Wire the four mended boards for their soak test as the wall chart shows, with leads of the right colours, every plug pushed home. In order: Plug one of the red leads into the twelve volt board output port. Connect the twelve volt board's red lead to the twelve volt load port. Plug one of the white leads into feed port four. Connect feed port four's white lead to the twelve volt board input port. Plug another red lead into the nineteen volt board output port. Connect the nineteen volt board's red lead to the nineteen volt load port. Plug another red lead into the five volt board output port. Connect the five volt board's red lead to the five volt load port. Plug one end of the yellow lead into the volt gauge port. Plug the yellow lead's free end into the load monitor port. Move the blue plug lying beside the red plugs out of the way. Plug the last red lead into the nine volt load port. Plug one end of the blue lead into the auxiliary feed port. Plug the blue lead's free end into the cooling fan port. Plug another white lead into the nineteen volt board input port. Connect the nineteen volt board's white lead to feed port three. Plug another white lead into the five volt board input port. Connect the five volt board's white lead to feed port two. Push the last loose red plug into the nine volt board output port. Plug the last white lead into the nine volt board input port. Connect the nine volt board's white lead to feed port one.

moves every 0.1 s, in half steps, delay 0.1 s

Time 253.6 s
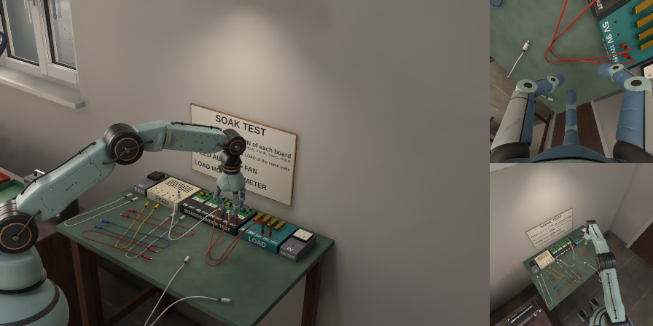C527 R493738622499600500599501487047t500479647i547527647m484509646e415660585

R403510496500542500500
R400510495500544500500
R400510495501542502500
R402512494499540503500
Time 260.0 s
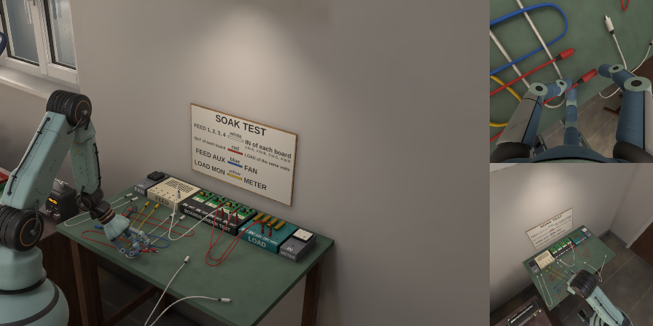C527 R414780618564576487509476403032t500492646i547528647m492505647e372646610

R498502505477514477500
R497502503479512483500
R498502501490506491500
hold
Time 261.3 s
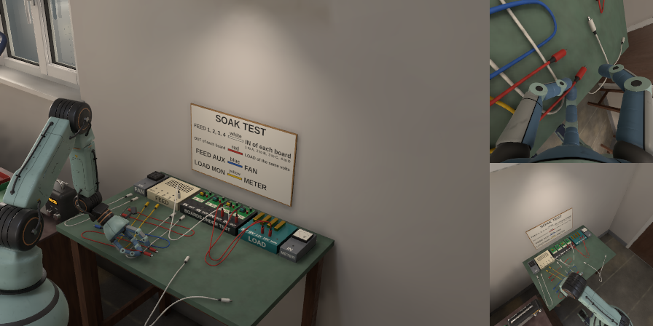C527 R415780617573562471496461408031t500492646i547528647m492505647e369656620

Ri488492500
Ri494496503
Ri494496503
Ri494496503
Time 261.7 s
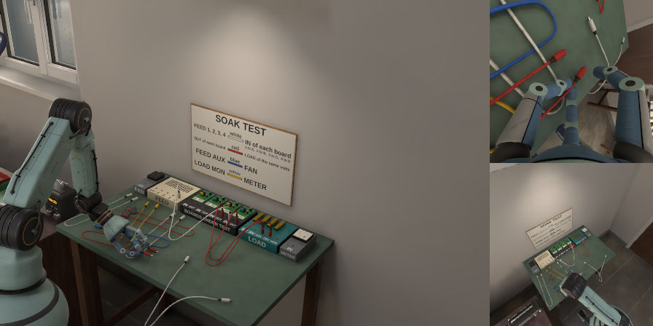C527 R415780617573562471496461408026t500492646i540523648m492505647e369656620

Ri492495502
Ri491494501
Ri489494500
Ri489494499
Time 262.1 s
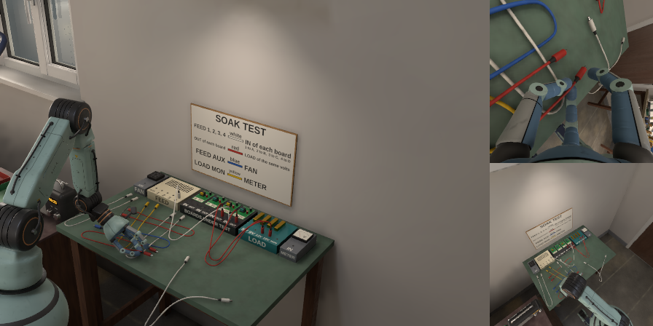C527 R415780617573562471496461408019t500492646i532518651m492505647e369656620

Ri489494499
Ri489494498
Ri489494498
Ri489494497
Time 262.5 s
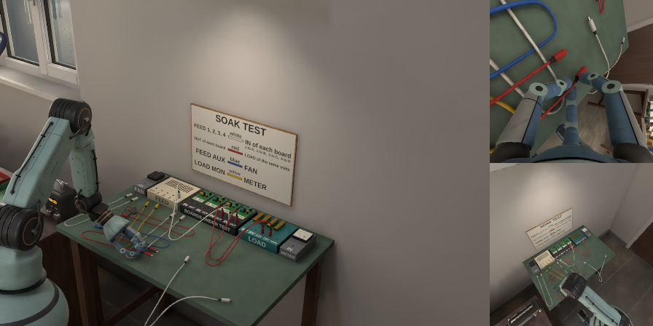C527 R415780617573562471496461408009t500492646i518511649m492505647e369656620

Ri489494497
R500498500i492495497
R500496500
R500496500
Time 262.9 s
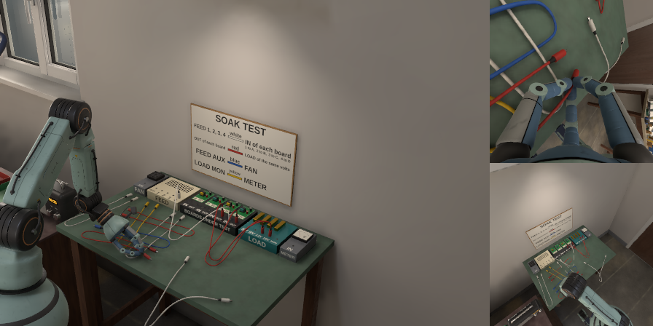C527 R415780617573562471496461408002t500492646i509505647m492504647e369656620

R500494500
R499486498508498503500
R501478497515496509500
R503476497521496513500
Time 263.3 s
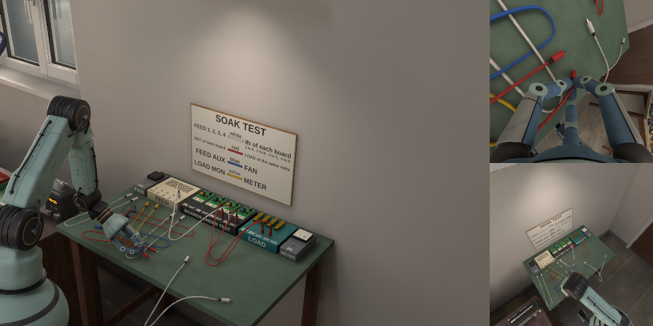C527 R414778618572565474498465406002t500493646i509505647m492504647e369653618

R503478497524496516500
R501478497527496517500
R501476497527498517500
R503478497525500518500
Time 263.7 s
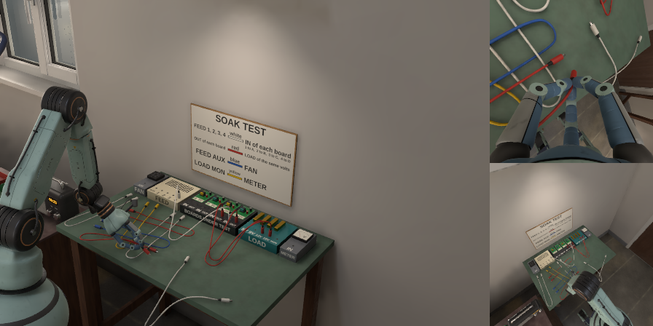C527 R415773617564576489504483402002t500493646i509505647m492504647e370642607

R506478498526500519500
R510476502526502519500
R514474507527504517500
R516474511525502518500
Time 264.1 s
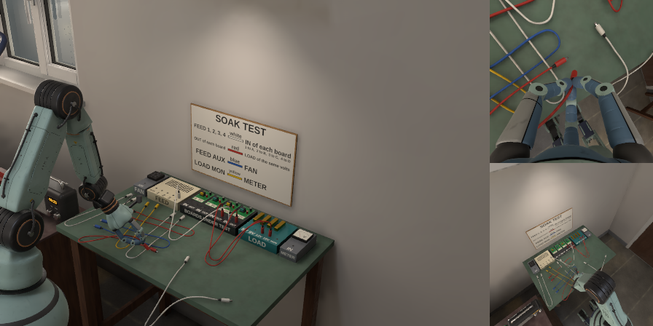C527 R416768618553585505504503400002t500493646i509505647m492504647e371633594

R515474509524502520500
R510472502522502521500
R502468495519500524500
R493464488514498527500
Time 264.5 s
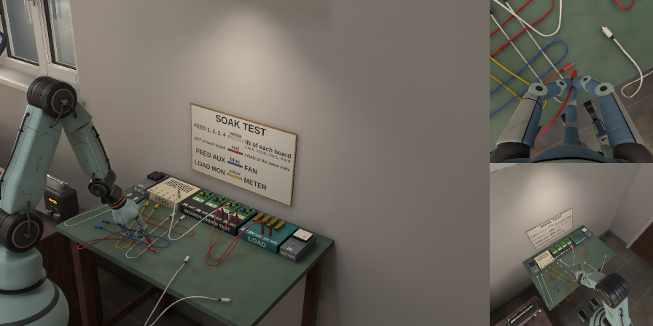C527 R418762620540590519500521402002t500493646i509505647m492504647e371627582

R487462484510496528500
R491464489506494528500
R499464494497492528500
R505464496487488525500
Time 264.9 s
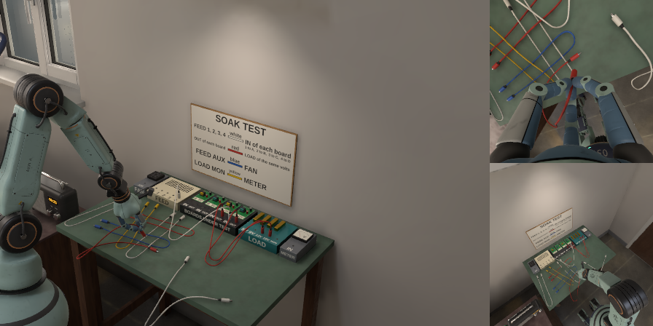C527 R415754617520594526499527404002t500493646i509505647m492504647e367622572

R504464500485486520500
R503466503478484516500
R502468504475484513500
R502474506473486507500
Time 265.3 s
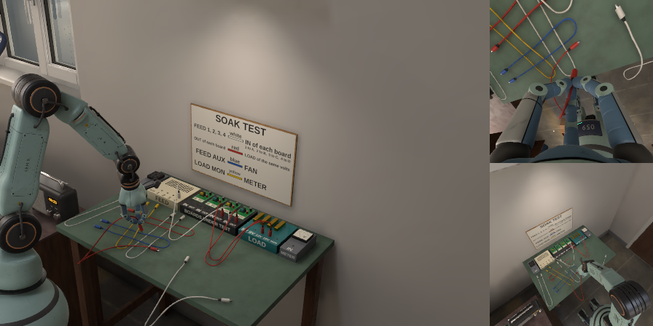C527 R415747617504599515506514401002t500493646i509505647m492504647e366622570

R502476506474486505500
R500486504486492502500
hold
R500500500
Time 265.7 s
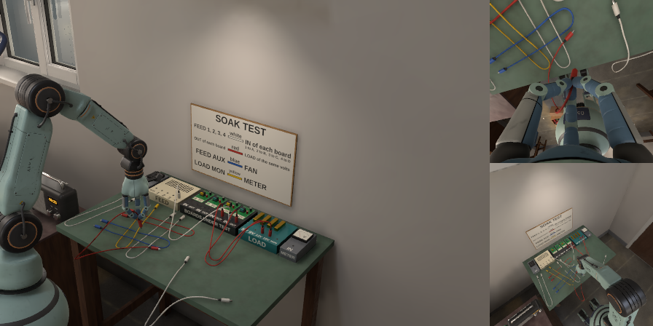C527 R416742617500600500513500401002t500493646i509505647m492504647e367622572

R500500500
hold
hold
R497500499 B502499500
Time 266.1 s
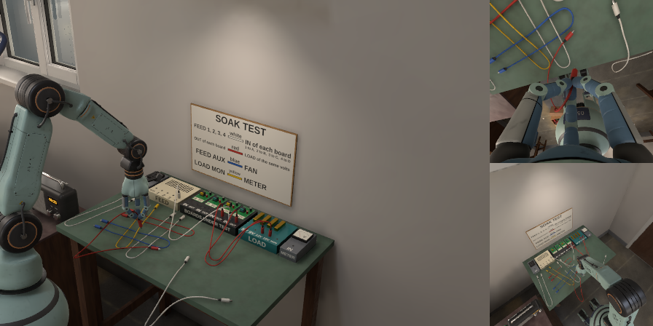C527 R415742617500600500513500401002t500493646i509505647m492504647e367622572

R494500496 B503498500
R491500495 B505498500
R488500492498500501500 B506497500
R486500493 B508497500
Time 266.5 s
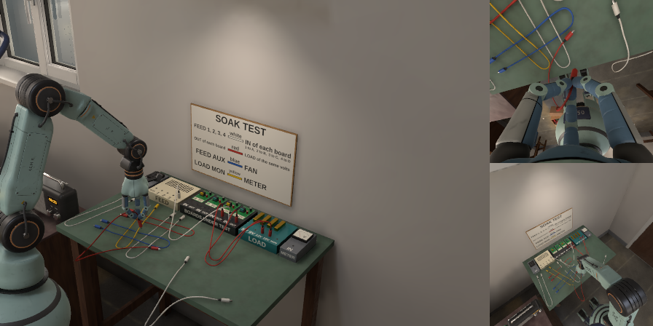C527 R415742617500600500513500401002t500493646i509505647m492504647e368622572

R483500492 B509496500
R480500489 B511495500
R478500485 B512494500
R476500484 B513494500
